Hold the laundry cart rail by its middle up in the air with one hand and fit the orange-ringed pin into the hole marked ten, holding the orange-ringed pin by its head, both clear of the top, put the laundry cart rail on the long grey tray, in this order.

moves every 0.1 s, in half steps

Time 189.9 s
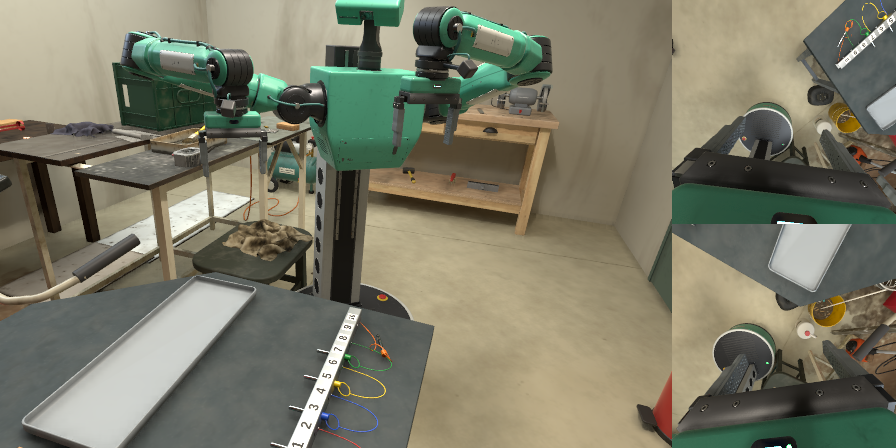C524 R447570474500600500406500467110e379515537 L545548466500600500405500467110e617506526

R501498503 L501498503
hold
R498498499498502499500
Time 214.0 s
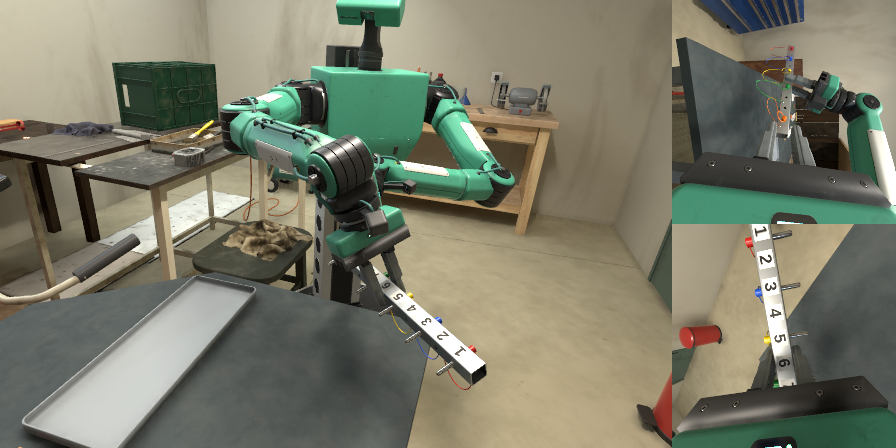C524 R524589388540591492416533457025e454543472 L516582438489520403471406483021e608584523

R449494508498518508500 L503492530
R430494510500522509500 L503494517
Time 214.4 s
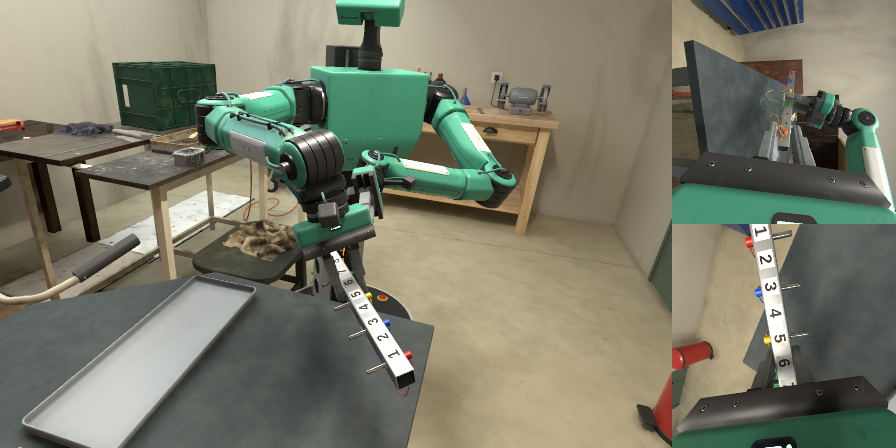C524 R507590389530594485407525472025e441542475 L516581440489520403471406483021e609585524

R395508513498526513500e436488522
R393512514498526513500
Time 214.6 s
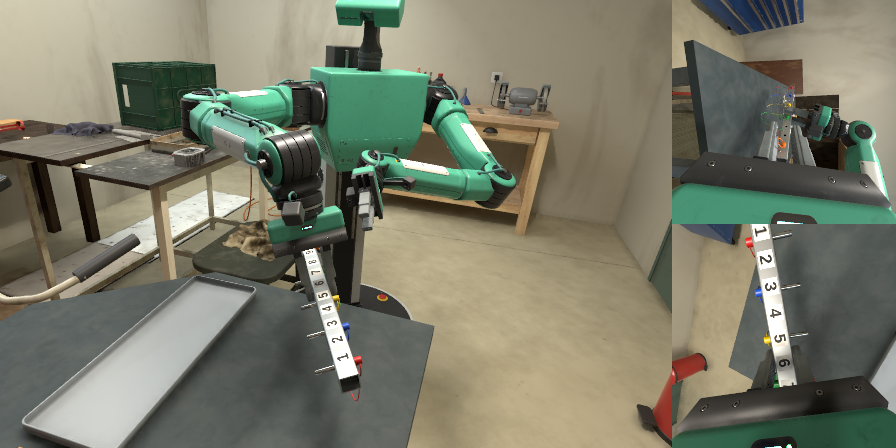C524 R498591390526595482405522480025e433540478 L516581440489520403471406483021e609585524

R391516513498528513500
R392518511498528513500
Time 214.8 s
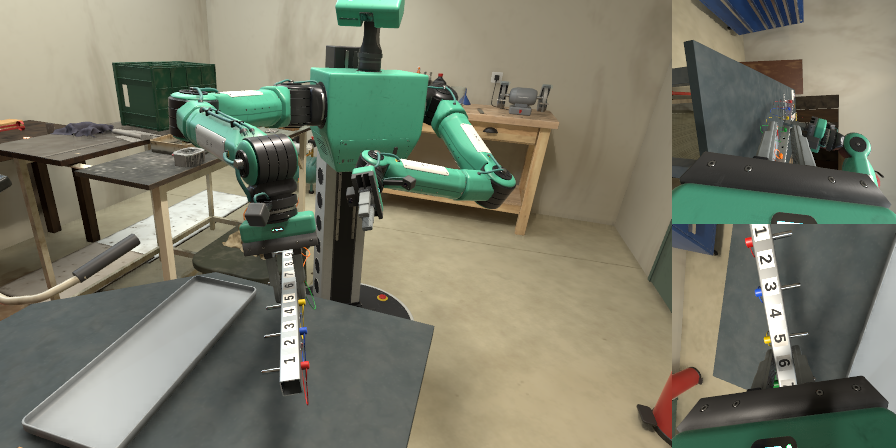C524 R483594391517596479402516493025e425540481 L516581440489520403471406483021e609585524

R394520512498526513500
R395520513498526513500e456498525
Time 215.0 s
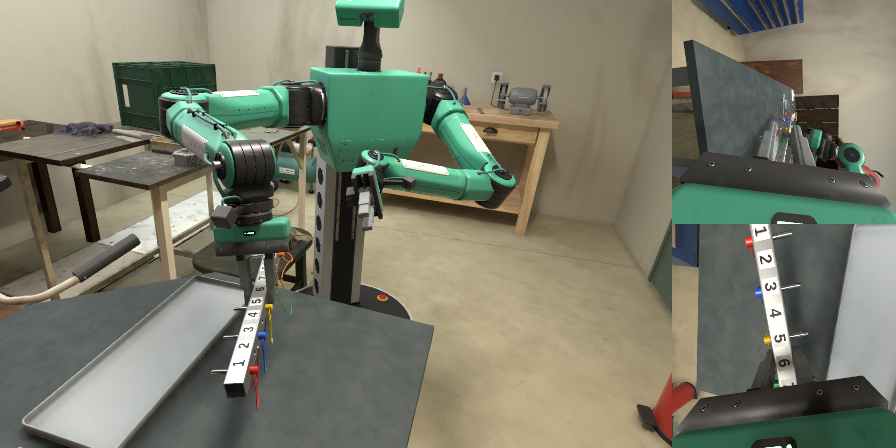C524 R471597392510597477401511503025e419541485 L516581440489520403471406483021e609585524

R398520512498528513500
R405516511498526513500
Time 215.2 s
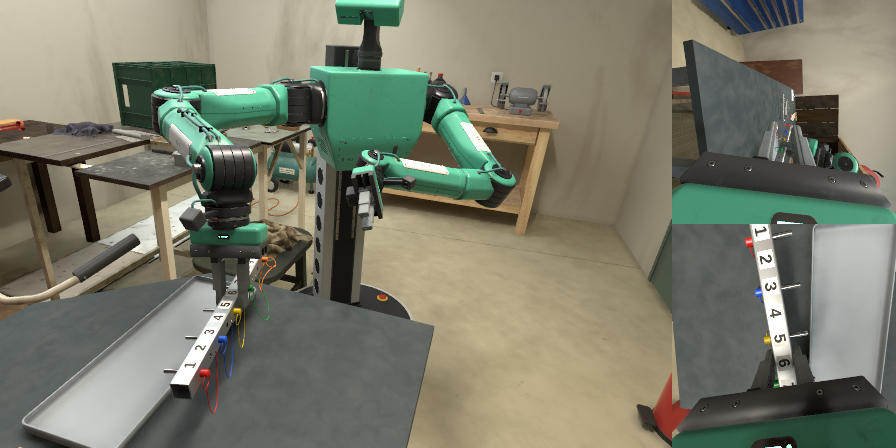C524 R459600393503597475401507514025e414541488 L516581440489520403471406483021e609585524

R423514511499524511500
R440508508500520509500
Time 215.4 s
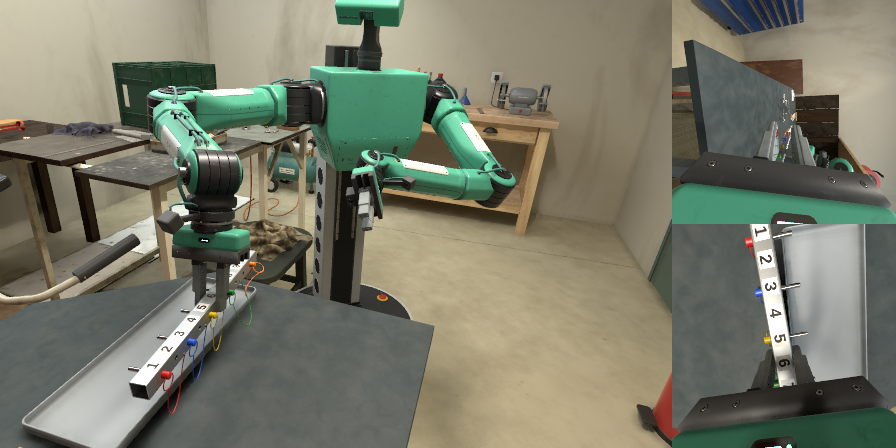C524 R451602393497597475403503523025e411541490 L516581440489520403471406483021e609585524

R461504507499514506500
R478500505498508504500
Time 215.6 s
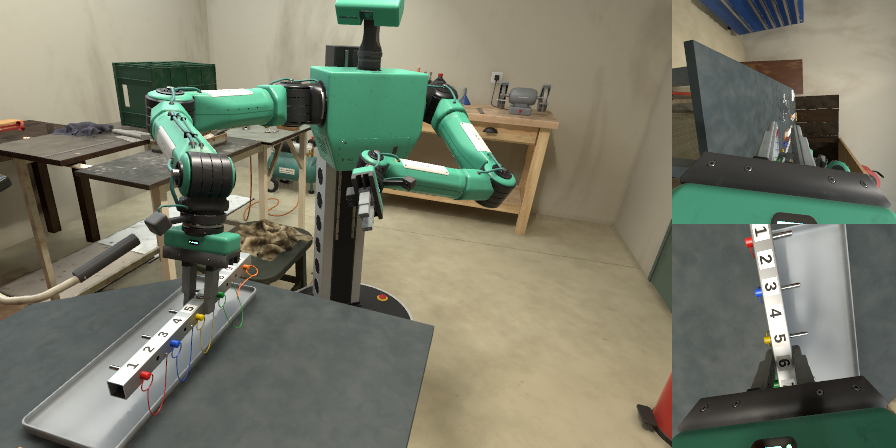C524 R447603394494597475404501527025e409542491 L516581440489520403471406483021e609585524

R491496505498504504500
R498494504
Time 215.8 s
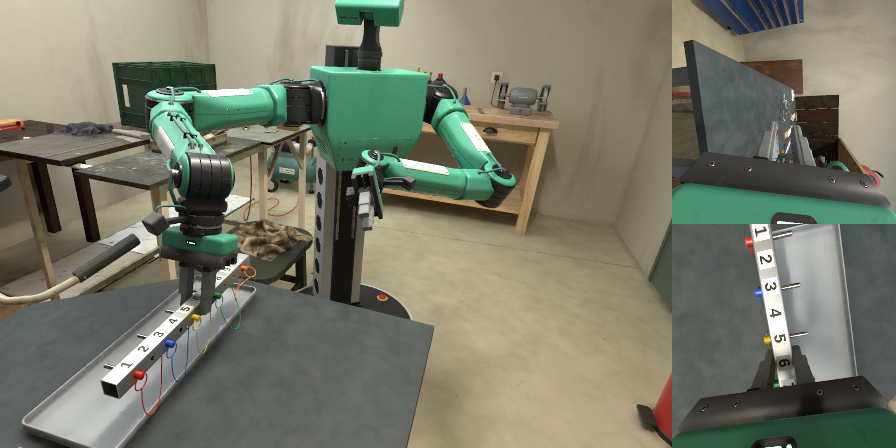C524 R447603394493597475404500528025e409542491 L516581440489520403471406483021e609585524

hold
hold
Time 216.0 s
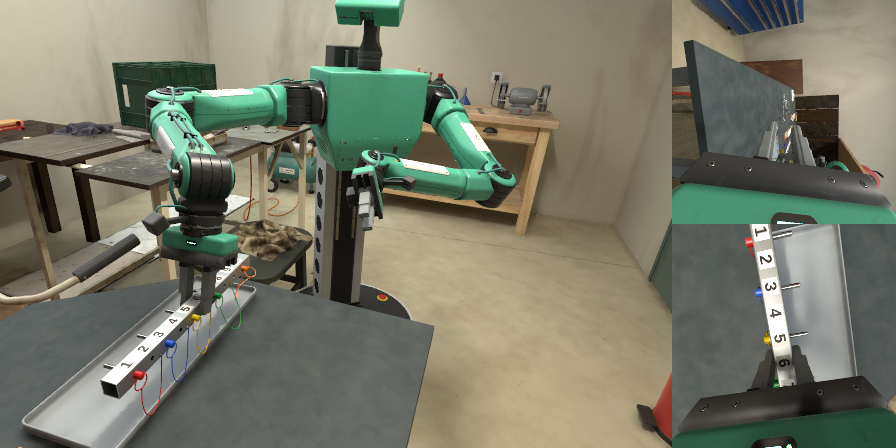C524 R447603394493597475404500528025e409542491 L516581440489520403471406483021e609585524

hold
R498498504
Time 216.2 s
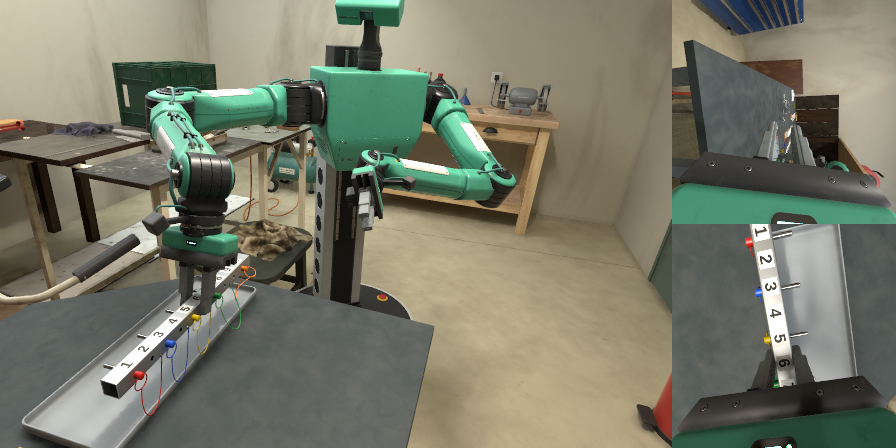C524 R447603394493597475404500528025e409542491 L516581440489520403471406483021e609585524

R496506505
R490518506
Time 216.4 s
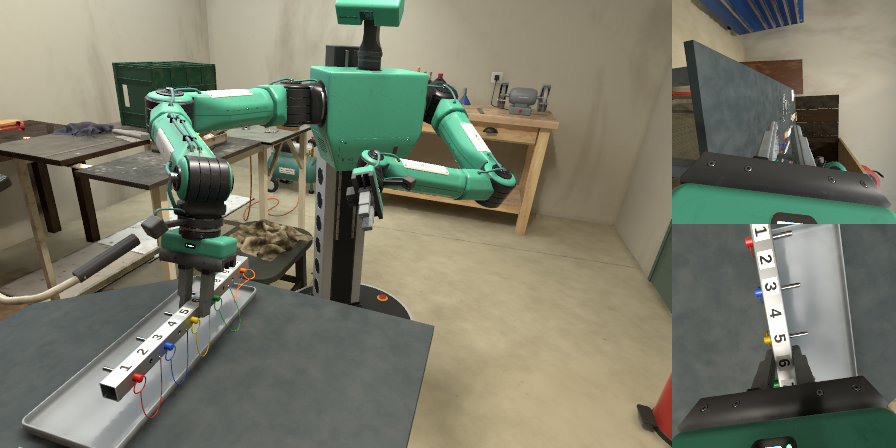C524 R446605394493597475404500528025e409542491 L516581440489520403471406483021e609585524

R486526506497500501500e497510501
R480536508e495512502
